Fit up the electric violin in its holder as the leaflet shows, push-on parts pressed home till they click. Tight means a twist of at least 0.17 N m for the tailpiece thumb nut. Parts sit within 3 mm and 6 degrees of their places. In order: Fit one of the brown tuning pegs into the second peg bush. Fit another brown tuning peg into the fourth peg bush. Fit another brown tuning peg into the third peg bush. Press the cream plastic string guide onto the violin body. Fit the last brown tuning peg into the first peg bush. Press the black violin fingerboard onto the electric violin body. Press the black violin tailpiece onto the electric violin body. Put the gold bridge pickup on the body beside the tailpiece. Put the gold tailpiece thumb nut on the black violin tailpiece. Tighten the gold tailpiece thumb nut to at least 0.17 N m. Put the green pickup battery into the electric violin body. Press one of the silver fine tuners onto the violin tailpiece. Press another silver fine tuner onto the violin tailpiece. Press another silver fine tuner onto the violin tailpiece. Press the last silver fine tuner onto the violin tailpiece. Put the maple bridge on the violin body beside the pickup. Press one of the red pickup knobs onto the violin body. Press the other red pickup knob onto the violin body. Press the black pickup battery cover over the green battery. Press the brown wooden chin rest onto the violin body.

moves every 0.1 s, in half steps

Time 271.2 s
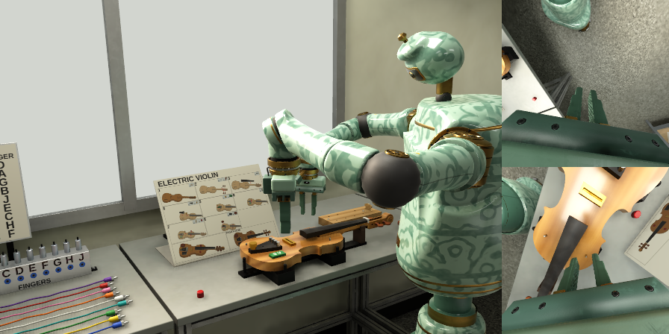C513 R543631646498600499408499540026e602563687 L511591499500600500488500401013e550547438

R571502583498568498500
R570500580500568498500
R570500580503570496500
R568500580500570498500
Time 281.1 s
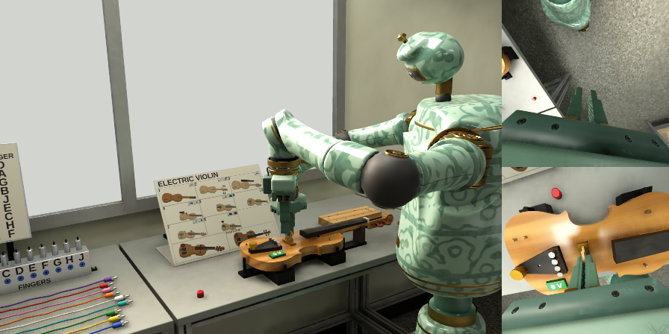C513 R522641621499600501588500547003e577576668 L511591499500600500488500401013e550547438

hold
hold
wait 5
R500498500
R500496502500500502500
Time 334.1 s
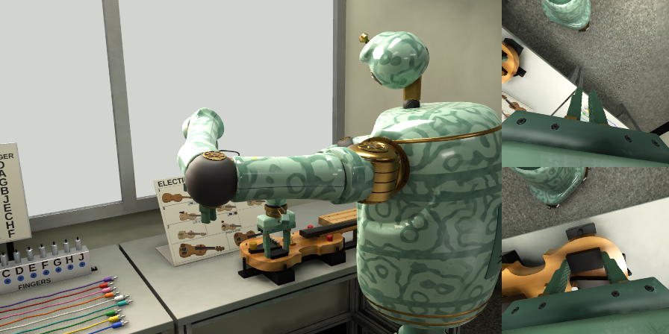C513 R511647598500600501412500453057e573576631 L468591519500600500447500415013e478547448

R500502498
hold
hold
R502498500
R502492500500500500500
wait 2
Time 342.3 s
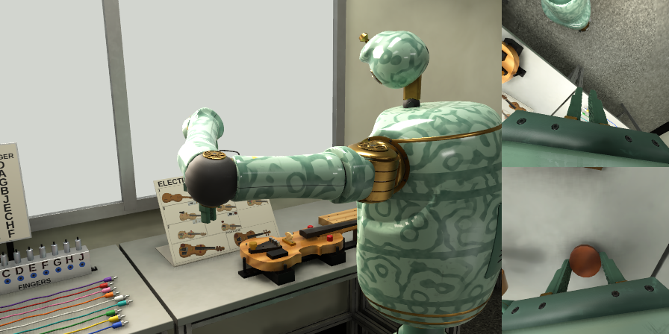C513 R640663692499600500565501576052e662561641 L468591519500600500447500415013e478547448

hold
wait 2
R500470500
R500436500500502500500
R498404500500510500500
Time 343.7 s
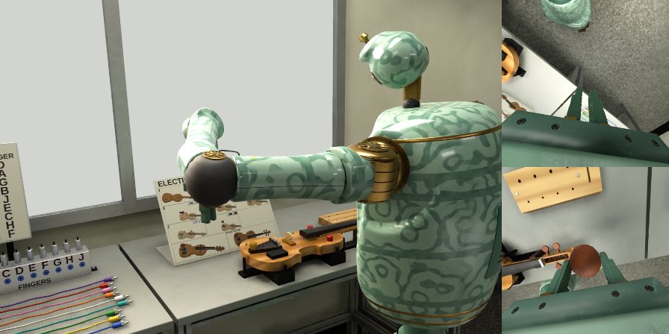C513 R620621682500600501590500544052e672551634 L468591519500600500447500415013e478547448

R383500443500538500500
R385500444500538502500
R384500446500538502500
R384500446500538500500
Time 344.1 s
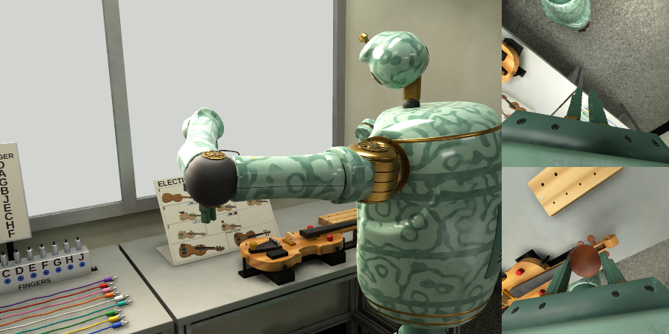C513 R595621671500600501599500517052e661556642 L468591519500600500447500415013e478547448

R384500446500540500500
R384500446500542502500e410522534
R384500446500540502500
R384498446500540500500
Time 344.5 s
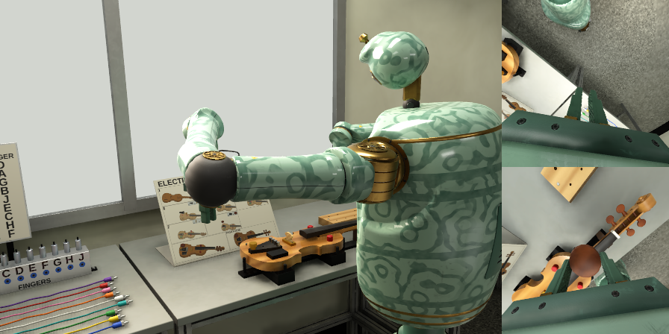C513 R570621659500600501599500487052e642561649 L468591519500600500447500415013e478547448

R384500446500540500500
R386500446500540500500
R386500446502540502500
R386500446502538502500
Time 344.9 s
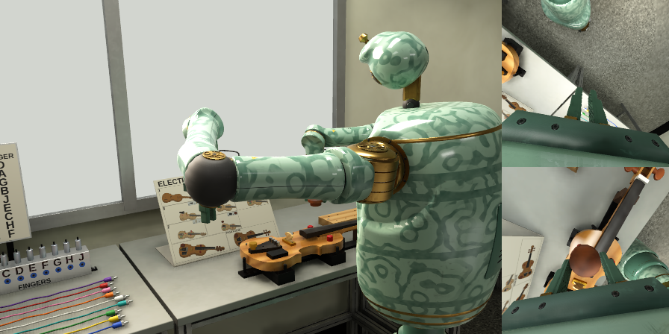C513 R545622647500600500591500458052e617567651 L468591519500600500447500415013e478547448

R386500446500538502500
R384500446500538500500
R386498446502536500500
R386498446502532502500
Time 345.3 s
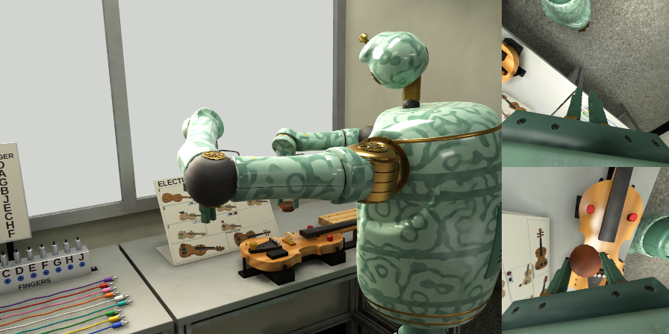C513 R520622636501600500576499435052e592570644 L468591519500600500447500415013e478547448

R386500446502532502500
R386504446502530502500
R394514451502528502500
R420540463502524502500e426504425
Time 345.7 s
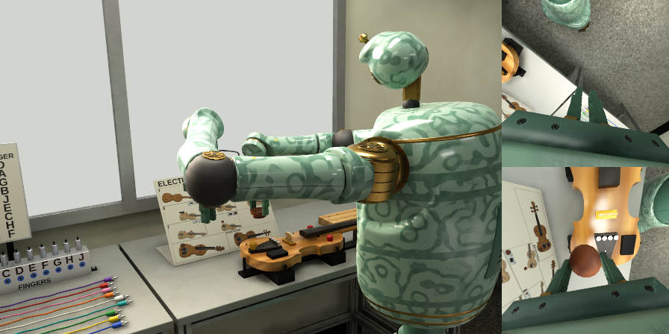C513 R496623624501600500559499419052e568570628 L468591519500600500447500415013e478547448

R453564477502520502500
R479568491501516504500
R496562499502510502500
R503544505
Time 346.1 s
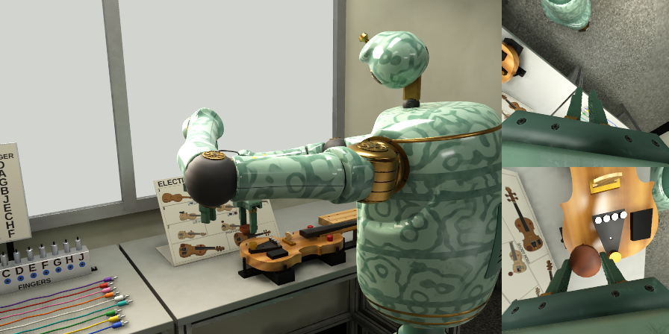C513 R490636621501600500549500413052e561575618 L468591519500600500447500415013e478547448

R504526503
R502512502500500502500
hold
R502502500
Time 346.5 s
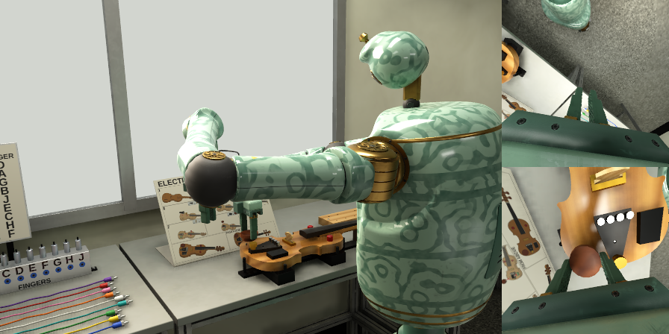C513 R490640621500600500548500412052e562577618 L468591519500600500447500415013e478547448

hold
hold
hold
hold
R500498500
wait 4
R500500500500502500500
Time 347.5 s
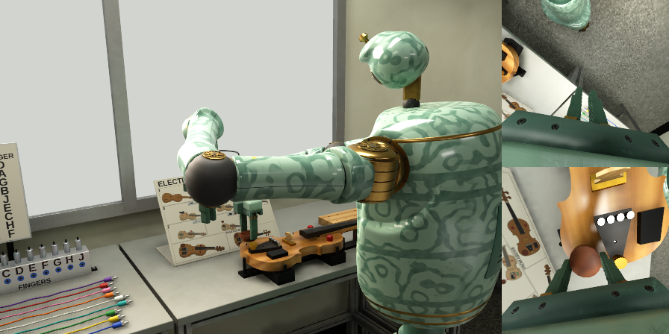C513 R490641621500600500548500412052e562577618 L468591519500600500447500415013e478547448

R500502502500504500500
hold
R502502500
R502506500
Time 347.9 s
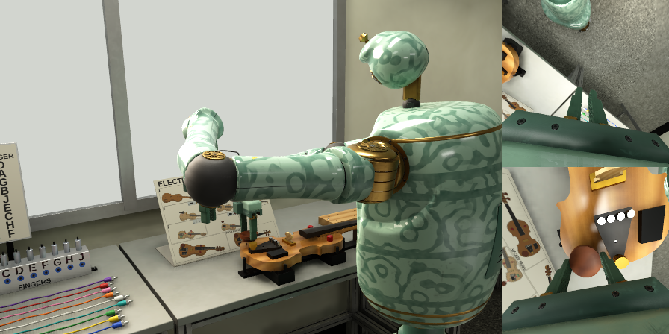C513 R490641621500600500547500412052e561577617 L468591519500600500447500415013e478547448

R502510500
R500510500
R500510500
R500510500
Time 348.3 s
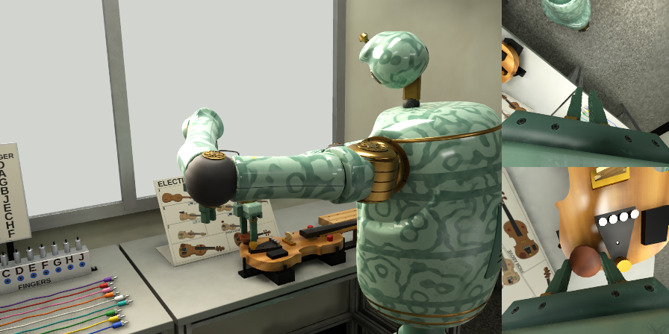C513 R490644621500600500547500412052e561578616 L468591519500600500447500415013e478547448

R502510500
R502510500
R502512500
R502516500
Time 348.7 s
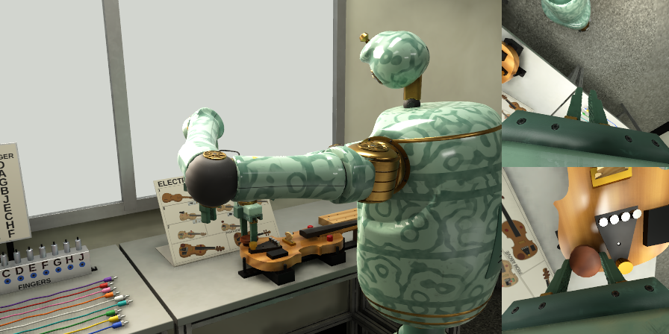C513 R490645621499600500547500412052e561579616 L468591518500600500447500415013e478547448

R502518500
hold
R502516500
R500510500
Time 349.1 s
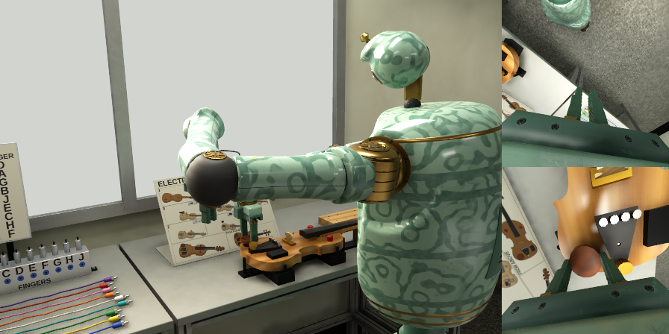C513 R490645621500600500547500412052e561579616 L468591518500600500447500415013e478547448

R500504500
R500502500
hold
hold
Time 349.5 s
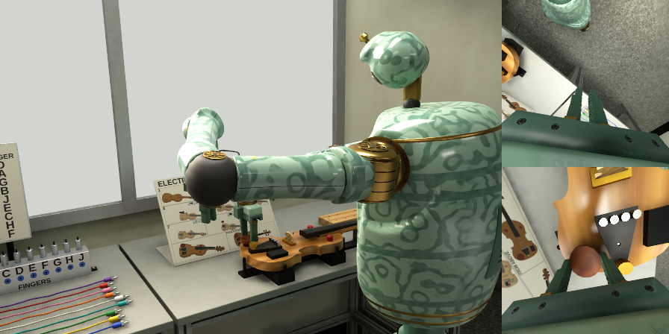C513 R490645621500600500547500412052e561579616 L468591518500600500447500415013e478547448

R502496500
R504492499500500502500
R504490499
hold
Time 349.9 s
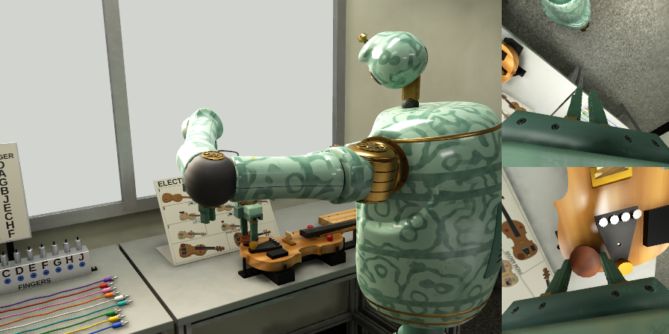C513 R490644621499600501547501412052e562579618 L468591519500600500447500415013e478547447

R502492498500500500500
hold
hold
R502498500
R502502500
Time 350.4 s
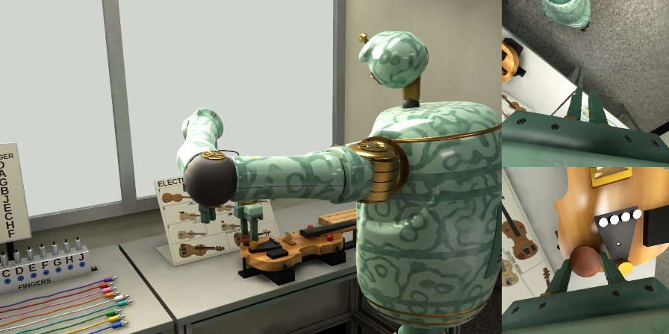C513 R490645621499600501547501412052e562579617 L468591519500600500447500415013e478547447

hold
R502498500500500500510
hold
hold
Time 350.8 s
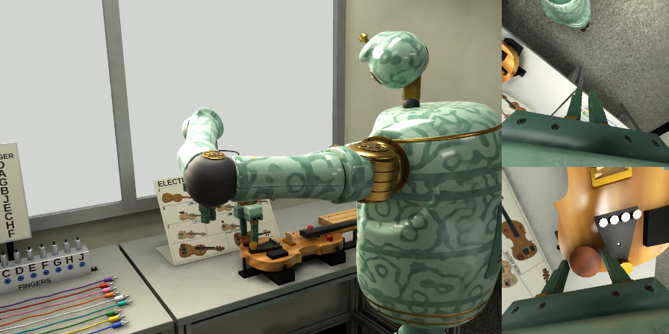C513 R490645621499600500547500412062e562579617 L468591519500600500447500415013e478547448

R502500500
R502498500
R502480498502500502500
R504458499
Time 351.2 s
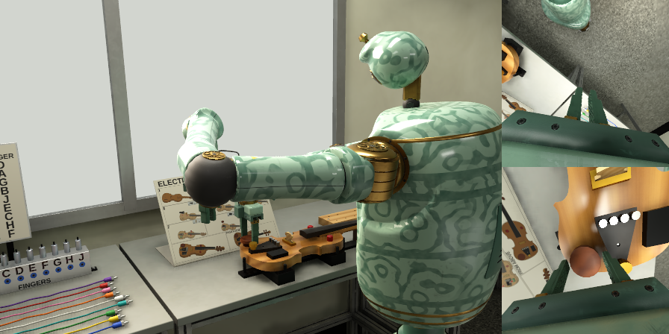C513 R490643621499600501547501412062e563579618 L468591519500600500447500415013e478547448

R522444503
R541438510
R566438519
R586436524498500500540
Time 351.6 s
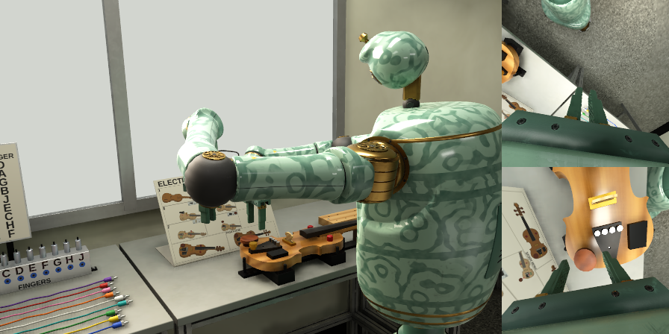C513 R498631623498600502547502412062e572574630 L468591519500600500447500415013e478547448

R595436525498500498540
R597434526498500498533
R599434526
R599436526
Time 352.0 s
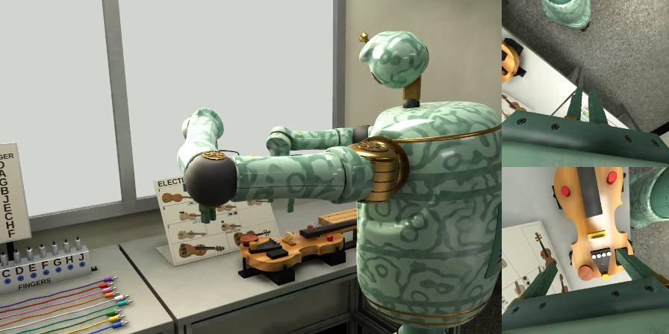C513 R519617629497600501547503412110e591568644 L468591519500600500447500415013e478547447

R599436526
R599436526497500495500
R597436526
R593438525
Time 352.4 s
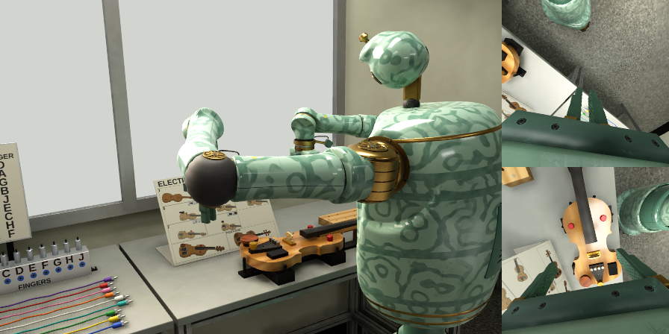C513 R539603634498600500547501412110e610560651 L468591519500600500447500415013e478547447

R586444524
R572454520
R555462514
R541472512
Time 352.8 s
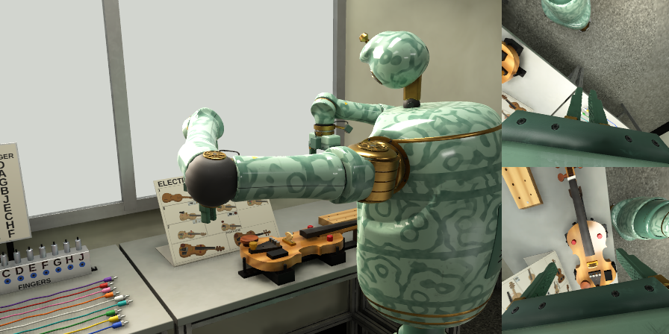C513 R555593638498600500547501412110e625555652 L468591519500600500447500415013e478547447

R523484507
hold
hold
hold
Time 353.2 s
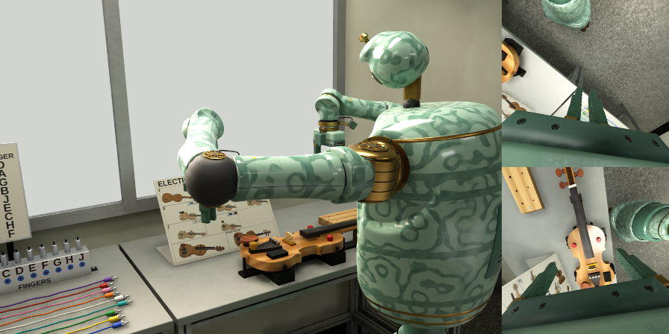C513 R558592639499600500547501412110e628554652 L468591519500600500447500415013e478547448

hold
L502498500500500500540
L500500500500500500540
L500500498500500500540
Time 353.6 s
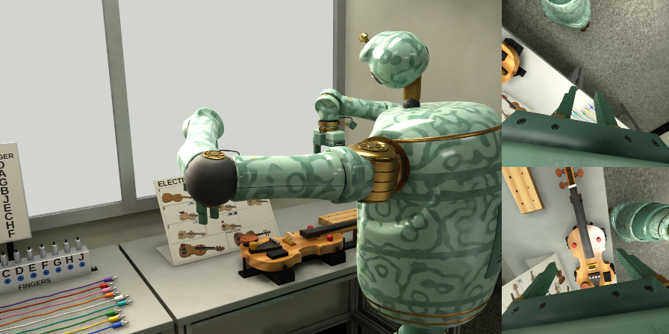C513 R558592639499600500547500412110e628554652 L468591519500600500447500415049e478547448

L500500498500500500540
L502498500500500500540
L502498500500500500522
hold
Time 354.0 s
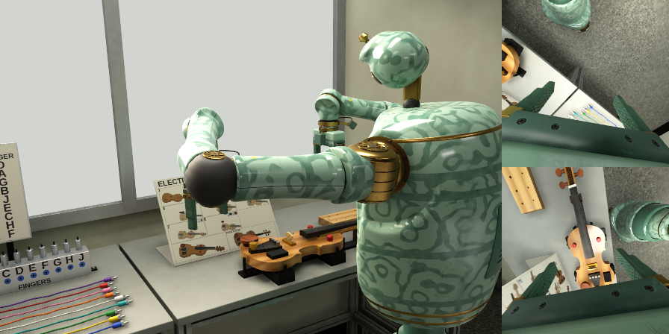C513 R558592639499600500547500412110e628554652 L468591519500600500447500415110e478547448

hold
hold
hold
hold
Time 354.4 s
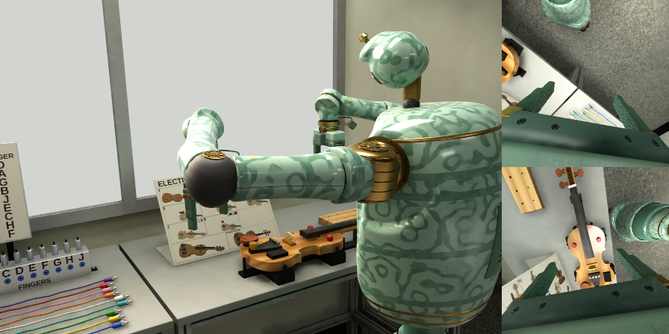C513 R558592639499600500547500412110e628554652 L468591519500600500447500415110e478547448

hold
hold
hold
hold
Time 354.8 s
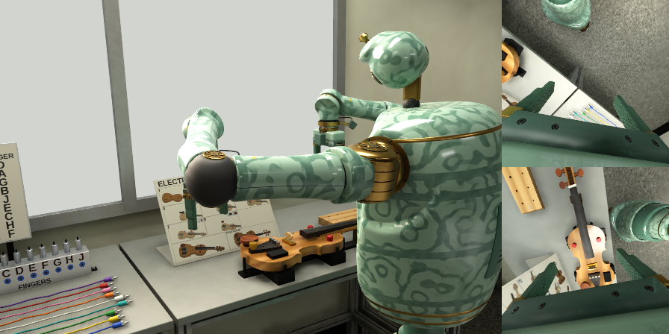C513 R558592639499600500547500412110e628554652 L468591519500600500447500415110e478547448

done
